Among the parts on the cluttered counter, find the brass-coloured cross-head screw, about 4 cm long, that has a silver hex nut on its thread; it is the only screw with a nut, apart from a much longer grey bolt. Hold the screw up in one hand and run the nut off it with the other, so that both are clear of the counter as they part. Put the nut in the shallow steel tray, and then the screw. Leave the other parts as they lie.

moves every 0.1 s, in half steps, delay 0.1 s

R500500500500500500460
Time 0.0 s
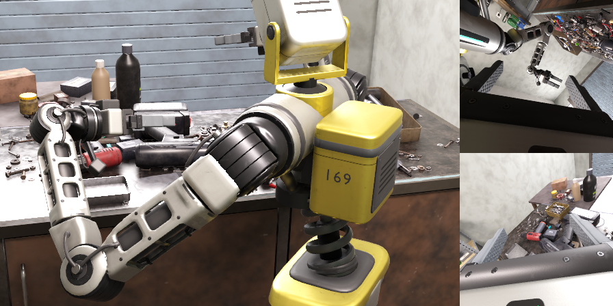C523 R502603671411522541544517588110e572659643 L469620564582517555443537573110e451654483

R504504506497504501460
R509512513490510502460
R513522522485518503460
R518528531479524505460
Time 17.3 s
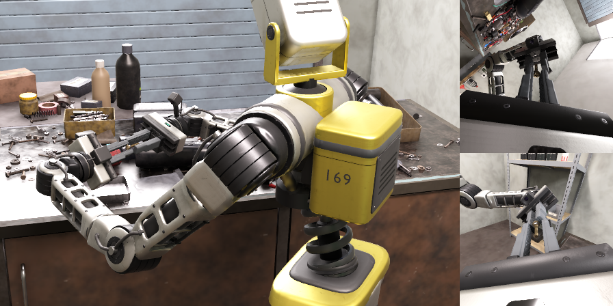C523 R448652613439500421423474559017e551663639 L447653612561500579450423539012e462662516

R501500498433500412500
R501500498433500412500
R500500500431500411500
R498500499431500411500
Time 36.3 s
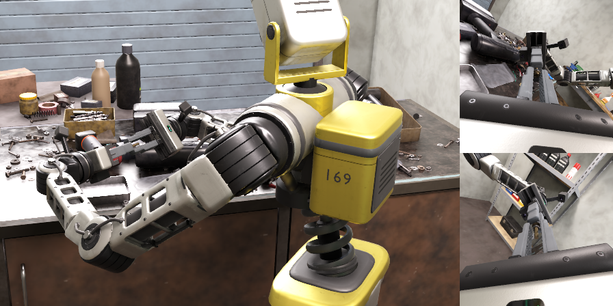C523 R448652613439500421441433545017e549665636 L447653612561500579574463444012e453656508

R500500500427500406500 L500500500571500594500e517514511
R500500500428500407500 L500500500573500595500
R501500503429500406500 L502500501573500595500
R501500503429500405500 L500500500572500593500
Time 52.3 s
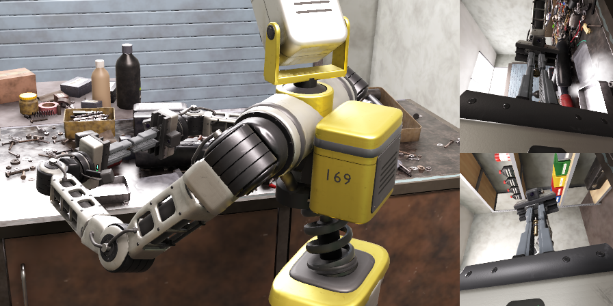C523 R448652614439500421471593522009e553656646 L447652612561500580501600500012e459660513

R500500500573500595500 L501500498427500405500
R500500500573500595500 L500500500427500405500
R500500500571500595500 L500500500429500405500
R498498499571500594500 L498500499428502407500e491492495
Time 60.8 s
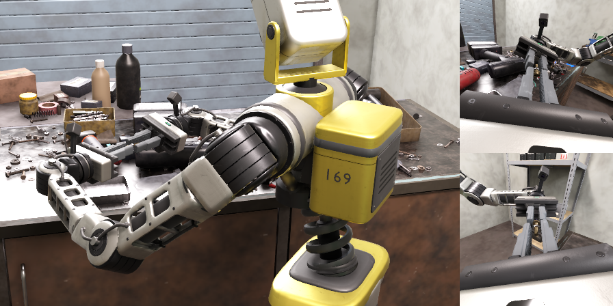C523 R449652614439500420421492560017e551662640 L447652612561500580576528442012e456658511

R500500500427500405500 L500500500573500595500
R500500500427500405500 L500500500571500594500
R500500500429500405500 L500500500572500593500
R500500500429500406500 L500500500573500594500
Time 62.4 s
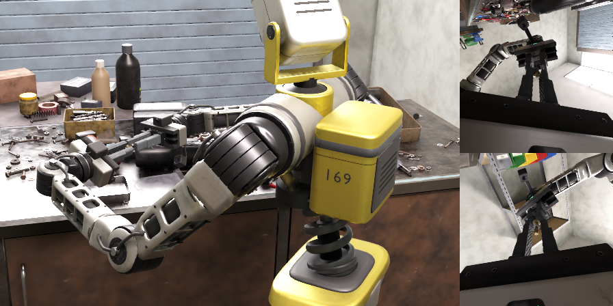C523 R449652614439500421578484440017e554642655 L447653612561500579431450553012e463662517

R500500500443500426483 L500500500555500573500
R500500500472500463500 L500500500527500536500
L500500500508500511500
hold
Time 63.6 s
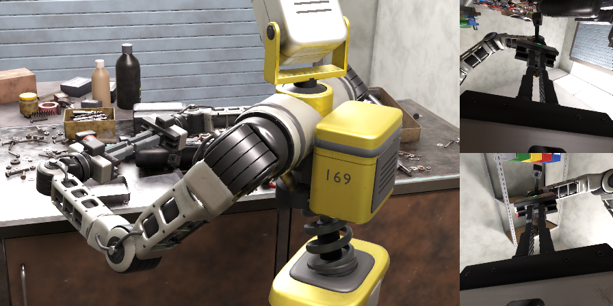C523 R449652614439500420576530442010e554645654 L447653612561500579421494561012e462662516

R500502500571502595500 L500500500427500406500
R500500500573500594500 L500500500428500407500
R500500500573500594500 L500500500429500405500
R500500500571500594500 L500500500427500405500
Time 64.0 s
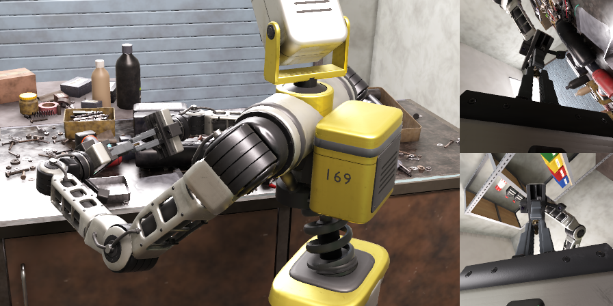C523 R449652614439500421530593477010e554651650 L447653612561500579445572542012e461661515

R500500500571500595500 L500500500427500406500
R500500500571500595500 L500500500428500407500e494498495
R500500500571500594500 L500500500429500406500
R500500500571500595500 L500500500427500405500
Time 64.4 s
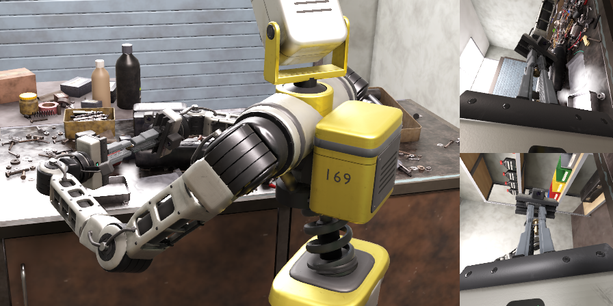C523 R449653614439500421463589528010e553656645 L447652612561500580509599493012e459660513

R498498499571500594500 L498500499427500405500
R500498500571500594500 L500500500428500407500
R500500500571500595500 L500500500428502407500
R500498500573500595500 L500500500427502405500e491492495
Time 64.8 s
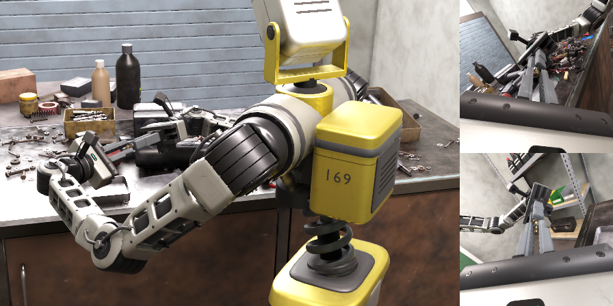C523 R449653615439500421422522559010e552661641 L447652612560500580567555450012e457659511

R500500500571500595500 L500502500427500405500
R500500500571500594500 L500500500429500406500
R500498500571500595500 L498500499428500407500
R500498500571500594500 L500500500427500405500
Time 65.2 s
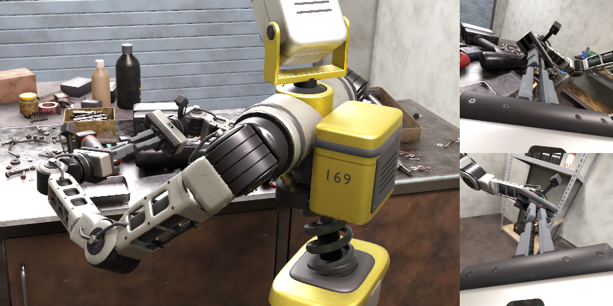C523 R449653615439500421437439548010e550665636 L447652612561500579576472442012e455657509

R501500498557500574500 L500500500443500426500
R501500498528500537500 L498500499472500463500
L500500500
R500500500
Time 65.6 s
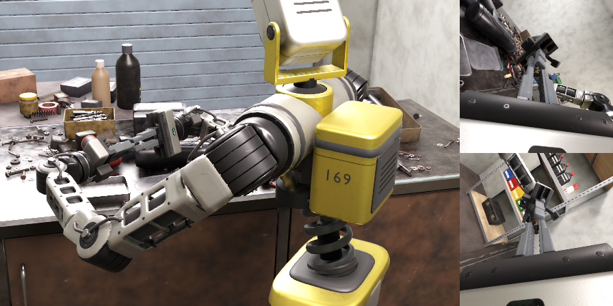C523 R449652615439500421478404517010e549667633 L447652612561500579548420463012e452655508

hold
R500500500500500500510
R500500500499500502507
hold
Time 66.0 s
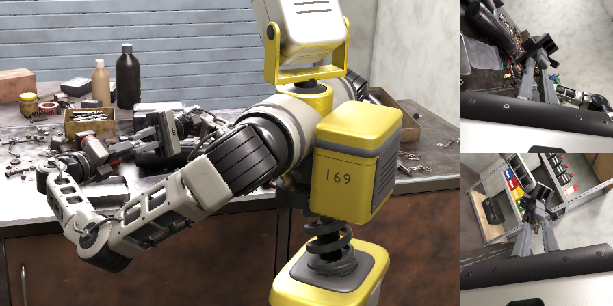C523 R449652615439500421479404516018e548667633 L447652612561500579547420464012e452655507

hold
R500500500484500478500 L500500500516500522500e508508506
R500500500456500441500 L500500500544500559500
R500498500437500416500 L500500500565500585500
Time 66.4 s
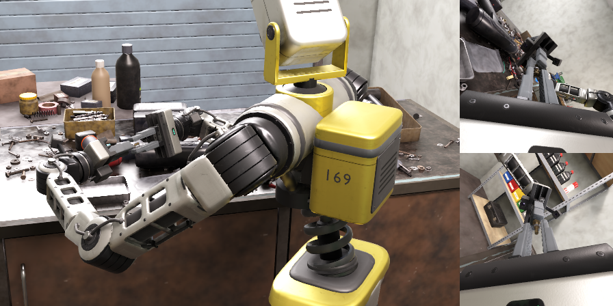C523 R449653614439500421461413530017e549666634 L447653612561500580562437453012e454656508

R500500500430500408500 L500500500570500592500
R500500500427500405500 L500500500572500593500
R500500500427500405500 L502500501571500594500
R500500500428500407500 L500500500571500594500
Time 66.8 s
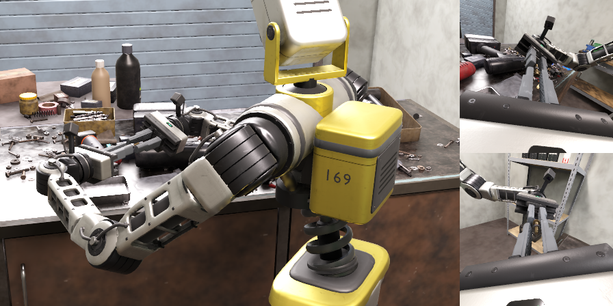C523 R449652615439500421422481560017e551663639 L447653612561500579578517440012e456658510

R500500500428500407500 L500498500573500595500
R500500500427500405500 L500500500573500595500e516510513
R502500501427500405500 L500500500571500594500
R502500501428500407500 L500500500572500593500
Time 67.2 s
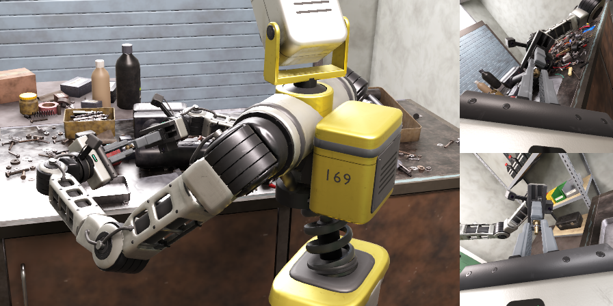C523 R449652614439500421433554551017e552660642 L447652612561500580547581464012e458659512

R500500500428500407500 L500500500573500595500
R499500502429500406500 L500500500573500595500
R500500500429500405500 L500500500571500595500
R500500500429500406500 L500500500572500593500
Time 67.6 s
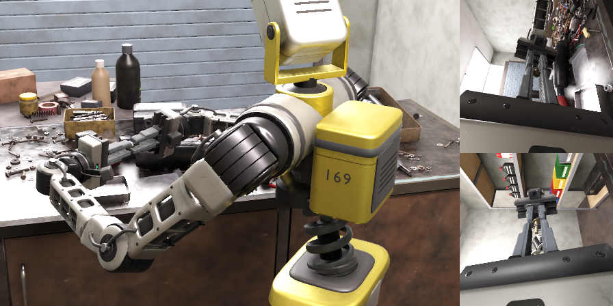C523 R449652615439500421490599508017e554655647 L447652612561500579480597514012e460660513

R500500500428500407500 L500500500573500594500
R499500502428500407500 L502500501573500595500e512506513
R500500500427500405500 L500500500571500595500
R500500500427500405500 L500500500571500594500
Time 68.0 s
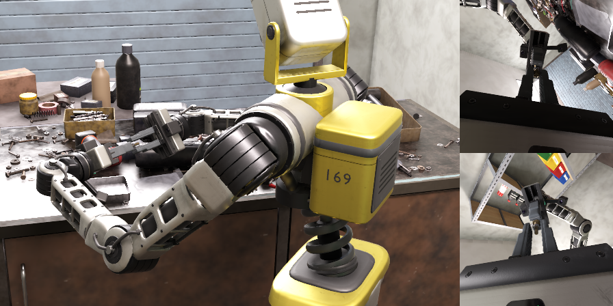C523 R449652615439500421553574459017e554649651 L447652612561500580428544555012e462661515

R501500498428500407500 L500500500571500595500
R500500500428500407500 L500500500573500595500
R500500500429498405500 L500500500573500595500
R500500500429498405500 L500500500571500595500e508502511
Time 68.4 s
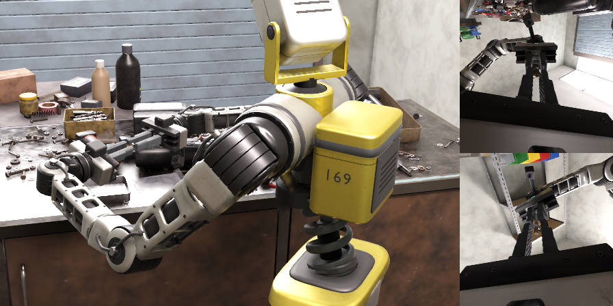C523 R449652615439500421579496439017e554644655 L447652612560500580427459555012e463662516

R500500500428500407500 L500500500571502594500
R502500501443500426483 L502500501557502574500
R500500500472500463500 L500500500528500537500
hold
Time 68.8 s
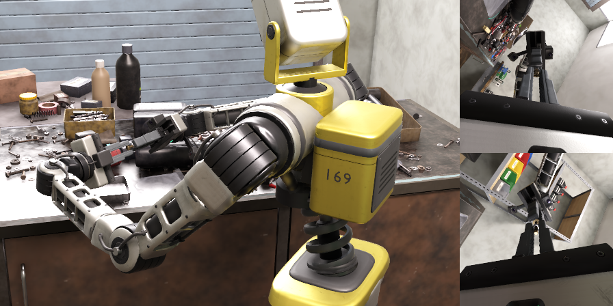C523 R449652615439500421557430457010e553638657 L447653612561500579468409525012e464662518

hold
R500500500516500522500 L500500500484500478500
R500500500544500559500 L500500500458500442500
R500500500565500585500 L500500500437500416500
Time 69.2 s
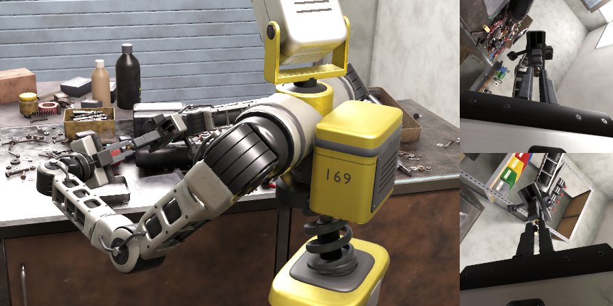C523 R449652615439500421563439452009e553638657 L447653612561500580459414531012e464662517

R500500500572500593500 L500500500428500407500e496500498
R500500500572500593500 L500500500427500406500
R500500500571500594500 L500500500429500406500
R500500500573502595500 L500500500429500405500
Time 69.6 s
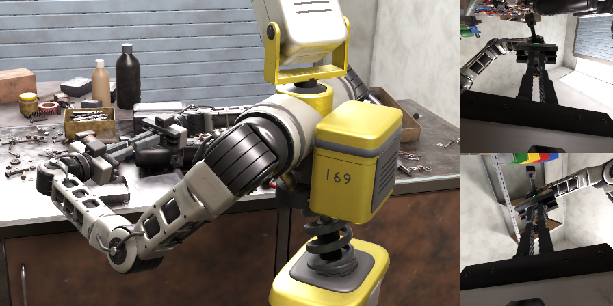C523 R449652615440500420578520441009e554644655 L447653612561500580422482560012e463662517

R500500500573502595500 L500500500427500405500
R500500500572500593500 L500498500427500405500
R500500500572500593500 L500500500428500407500e495498497
R500500500571500594500 L500500500428502407500
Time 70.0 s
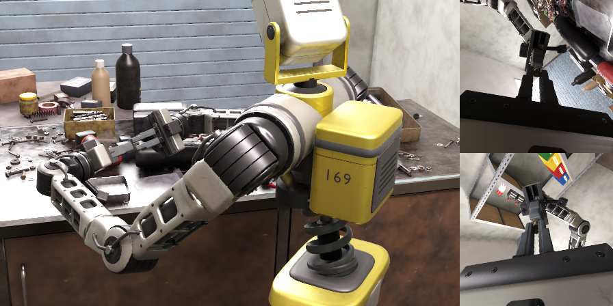C523 R449652615439500421538588471009e554649651 L447652612560500580439564546012e461661515

R500500500571500594500 L500500500427502405500
R500500500572500593500 L500500500427500405500
R500500500573500594500 L500500500428500407500
R500500500573500595500 L501500498428500407500
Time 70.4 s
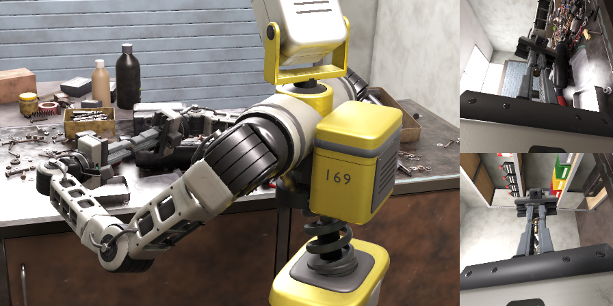C523 R449652615439500421463588529009e554656646 L447652612561500580509599494012e459660513

R498500499571500595500 L500502500427500405500e494496495
R500500500571500594500 L500502500427500405500
R500498500571500594500 L502500501427502405500
R500498500571500595500 L500500500427502406500
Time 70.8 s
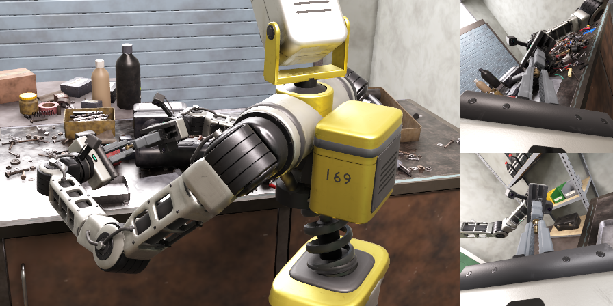C523 R449653615439500421422521560009e552661641 L447652612561499580566555450012e457659511

R498498499571500594500 L500500500428500407500
R500500500571500594500 L500502500428500407500
R501500498571500595500 L500502500427500405500e492494494
R500498500573500595500 L500500500427500405500
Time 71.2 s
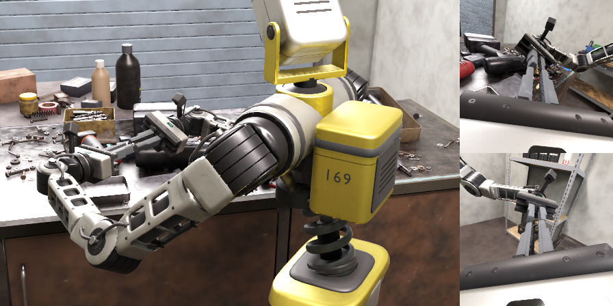C523 R449653615439500421433447552009e551664637 L447652612561500579578483440012e455657510

R500498500573500595500 L500500500428500407500
R500500500557500574500 L500500500444500429500
R498500499527500536500 L498502499472500463500
R500500500506500510500 L500500500492500489500
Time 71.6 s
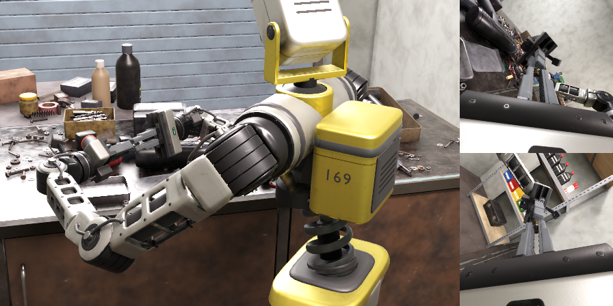C523 R449653615439500421478404517009e549667633 L447652612561500579549421462012e453655508

R500500500
hold
R500498500500500500510
R500500500500500500508
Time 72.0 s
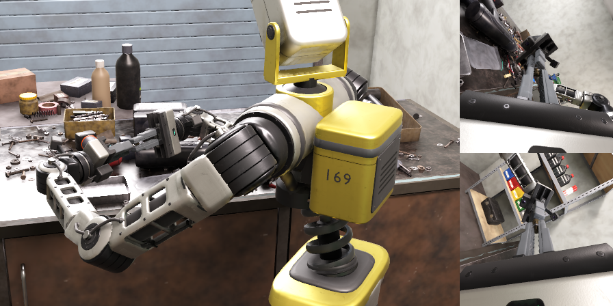C523 R449653615439500420479403516011e548667633 L447652612561500579548420463012e453655508

hold
hold
R500500500484500478500 L500500500517500520500
R500500500456500441500 L500500500544500559500
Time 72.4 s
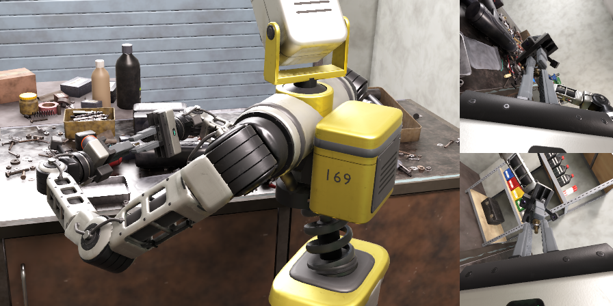C523 R449653615439500420478404517017e548667633 L447652612561500579549421463012e453655508

R500498500435500415500 L500500500563500584500
R500500500430500408500e508490515 L500498500570500592500e516512513
R500500500429500405500 L500500500572500593500
R500500500427500405500 L500502500573500595500
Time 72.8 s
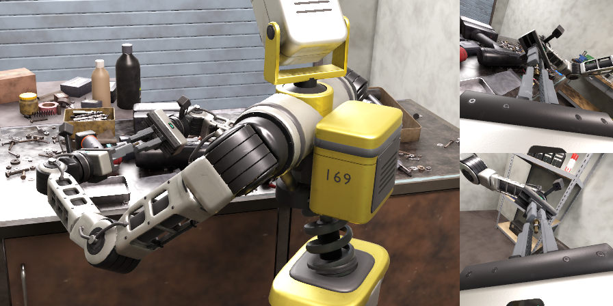C523 R449652615439500420427459555017e550664637 L447652612561500579579496439012e456658510

R500500500427500405500 L500500500573500595500
R500500500428500407500 L500500500571500594500
R500500500429500406500 L500500500572500593500
R500500500429500405500 L500500500572500593500
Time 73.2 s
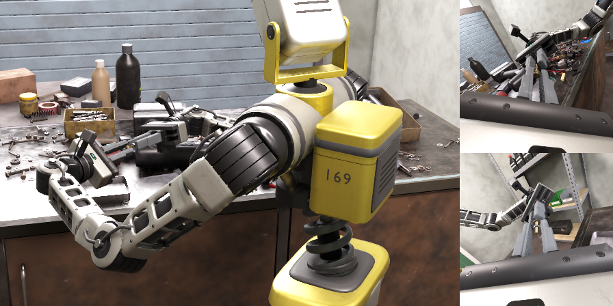C523 R449652615439500421425534557017e552661640 L447652612561500579559566454012e457659511

R500500500429500405500 L500500500573500595500e514510512
R500500500427500405500 L500498500573500595500
R499500502427500405500 L502500501572500593500
R500500500428500407500 L500500500572500593500
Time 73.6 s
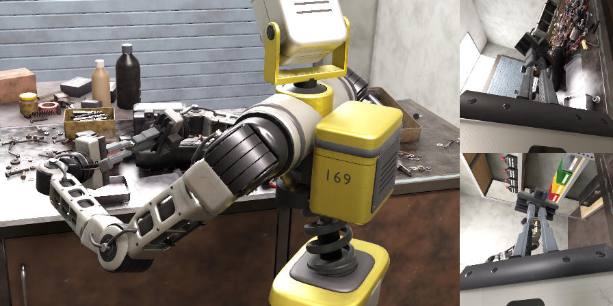C523 R449652615439500420473594520017e553657645 L447652612561500579498600501012e460660513

R500500500428500407500 L500500500573500595500
R502500501429500406500 L500500500573500595500
R502500501429500405500 L500500500572500593500
R500500500429500406500 L500500500572500593500
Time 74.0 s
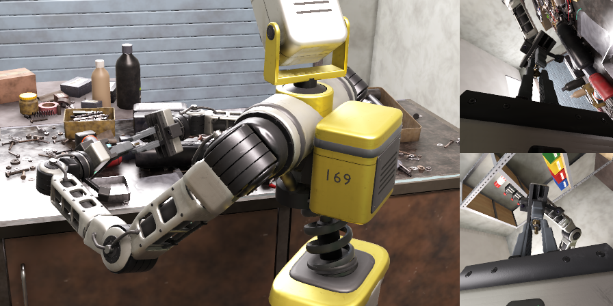C523 R449652615439500421539587469017e554651650 L447652612561500579438562548012e461661515

R500500500429500406500 L500500500573500595500e511504510
R500500500429500406500 L500500500573500595500
R500500500427500406500 L502500501571500594500
R500500500427500406500 L500500500571500595500
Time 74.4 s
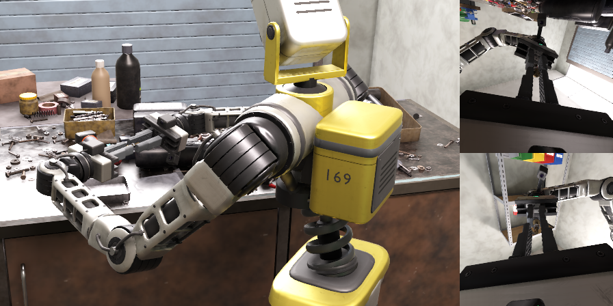C523 R449652615439500421578517440017e554645654 L447652612561500580422480559012e463662516

R500500500429500406500 L500500500572500593500
R500500500429498405500 L500500500573500594500
R500500500445500427483 L499500502557500574500e506502510
R500500500472500463500 L499500502527500539500
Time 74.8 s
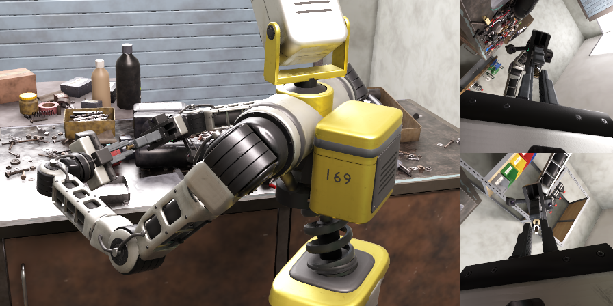C523 R449652615439500421562437453012e554640657 L447653612560499580460413529012e464662517

hold
hold
R500500500516500522500 L500500500484500478500
R500500500544500559500 L500500500456500441500
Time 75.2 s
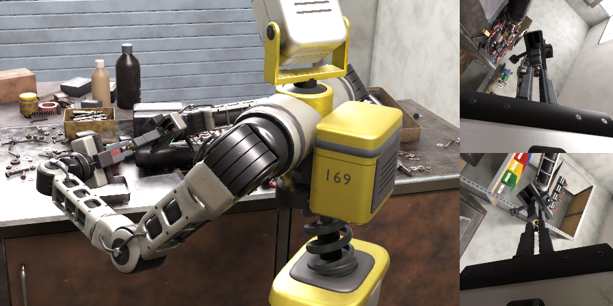C523 R449652615439500421559433455009e554639657 L447652612561500579464411527012e464663518

R500500500565500585500 L500500500435500415500
R500500500572500593500 L500500500428500407500
R500500500571500594500 L500500500429500406500e497498496
R500500500573500595500 L500500500429500406500
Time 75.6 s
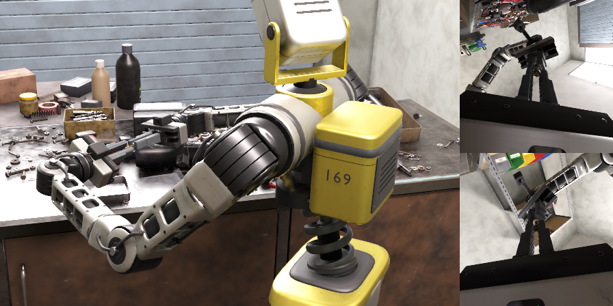C523 R449652615439500421579509440009e554644654 L447652612561500580424472558012e463662516

R500502500573500594500 L500502500427500405500
R500500500572500593500 L500500500427500406500
R501500498571500594500 L500500500428500407500e496498495
R500500500571500594500 L500500500429500406500
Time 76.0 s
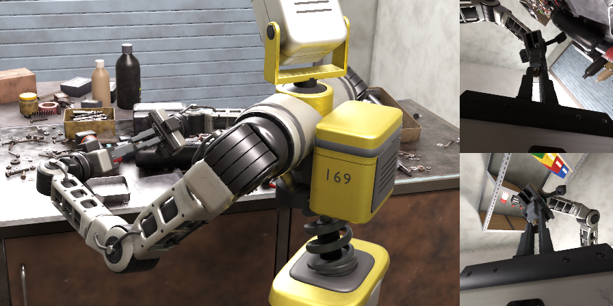C523 R449652615439500420545582465009e554650651 L447652612561500580434555550012e462661515

R500500500571500594500 L500500500427500405500
R498500499571502595500 L498500499427500406500
R500500500571502594500 L500500500427500406500
R500500500573500594500 L500500500429500405500e494498495
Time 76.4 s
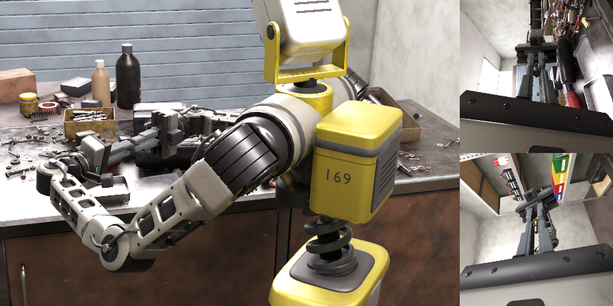C523 R449652615439499421487599509009e554654647 L447652612561500579483598513012e460661514

R500500500573500594500 L500500500429500406500
R500500500571500595500 L500500500427500406500
R500498500571500594500 L500500500427500406500
R500500500571500594500 L500502500427500406500
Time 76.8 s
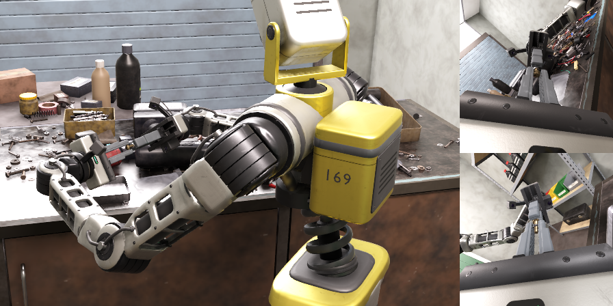C523 R449652615439500420432551552009e553659643 L447652612561500580548579463012e458660512

R498500499571500594500 L500502500429500406500e494494495
R498498499571500594500 L500500500429500406500
R500500500571500594500 L500500500427500405500
R500498500571500595500 L500500500427500406500
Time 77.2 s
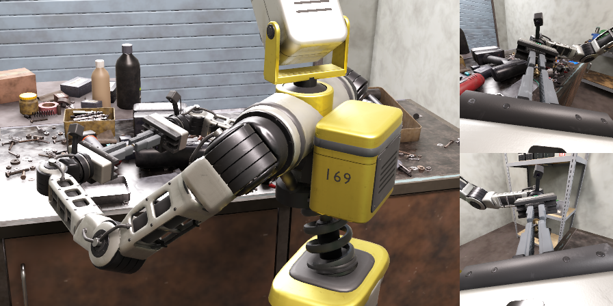C523 R449653615439501420425467557009e551663638 L447652612560499580580504440012e457658510

R500500500571500594500 L500500500428500407500e490494493
R501498498571500594500 L500500500429500406500
R500500500556500576500 L500500500444500424500
R498500499527500539500 L500500500472500463500
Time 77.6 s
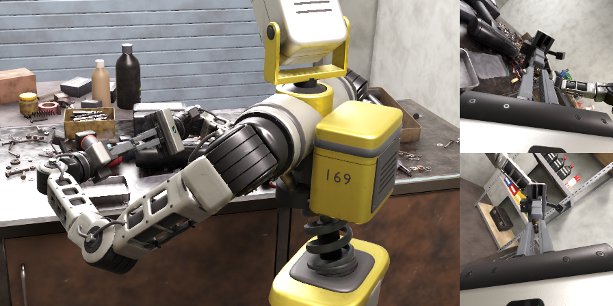C523 R449652615439500421470407523009e549666634 L447652612560500580555427458012e454656509

hold
R500498500
hold
R500498500500500500510
R500500500500500500508
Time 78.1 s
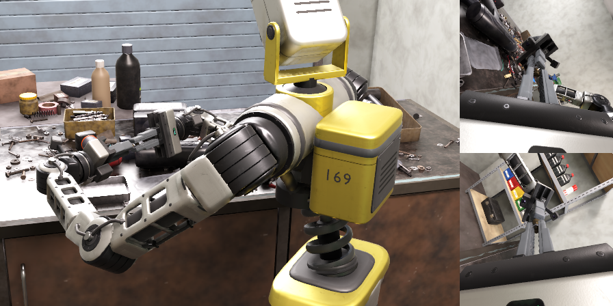C523 R449653615439500421479404516009e549667633 L447652612560500580548420464012e453656508

hold
hold
R500500500483500480500 L500500500517500520500
R500500500455500443500 L500500500543500556500
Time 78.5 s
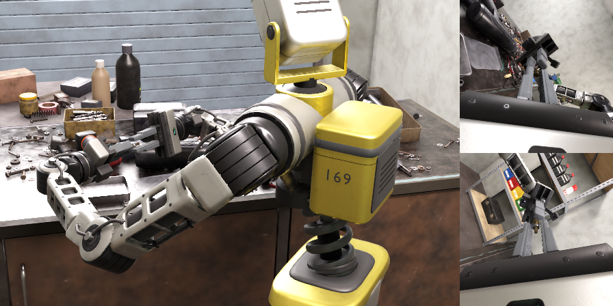C523 R449652615439500421478404517017e549667633 L447652612560500580549421463012e454656508

R500500500435500415500 L500500500563500584500
R500500500431500406500 L500500500571500594500
R500500500429500405500 L500500500573500595500
R500500500427500406500 L500500500571500594500e514510512
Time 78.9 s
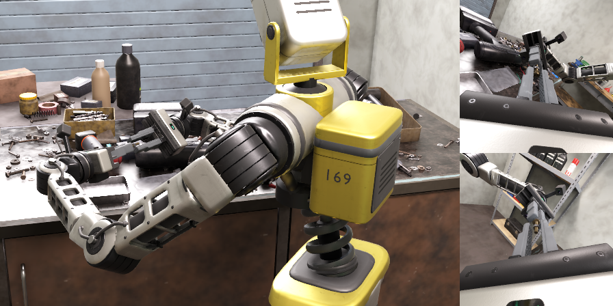C523 R449652615439500421436441549017e550665636 L447652612561500580577475441012e455657509

R502500501427500406500 L500500500571500594500
R502500501428500407500 L500500500571500595500
R500500500429500406500e506486519 L500500500573500595500
R500500500429500406500 L500500500573500595500
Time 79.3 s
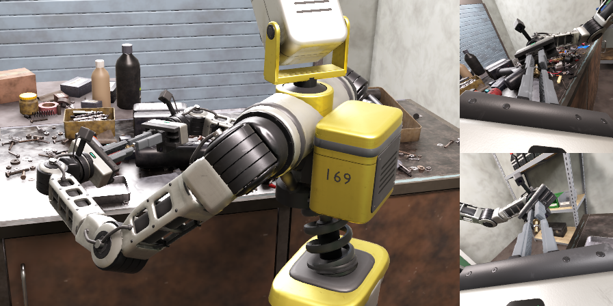C523 R449652615439500421423523559017e552661641 L447652612561500580565558450012e458659511

R500500500428500407500 L500500500572500593500
R500500500427500406500 L500500500572500593500
R500500500427500405500 L500500500571500595500
R499500502429500406500 L500500500573500595500e512504511
